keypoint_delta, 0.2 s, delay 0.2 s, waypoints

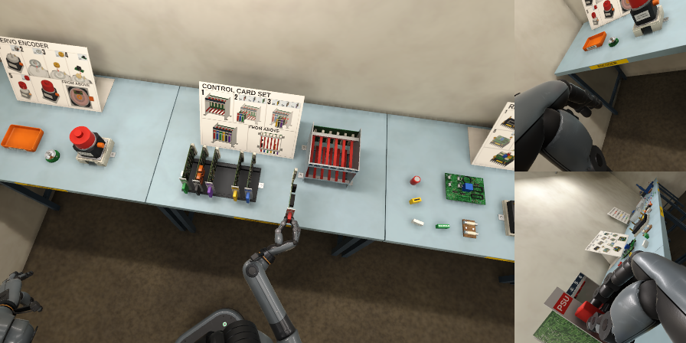R 116 1223 304, 17 -9 98, 98 -4 -18, 5, tips 16 33 123, 24 55 125, 6 55 124, -13 55 120. L -717 1136 55, 0 100 0, 55 0 -83, 96, tips 17 13 122, 29 -106 123, 6 -107 125, -18 -107 121. Base. Camera 1368, 0 93 38, 100 0 0

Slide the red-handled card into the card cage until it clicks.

R552531480505498499495498501t509549469i498470483m500486492r500494498 L500500500 B500500500
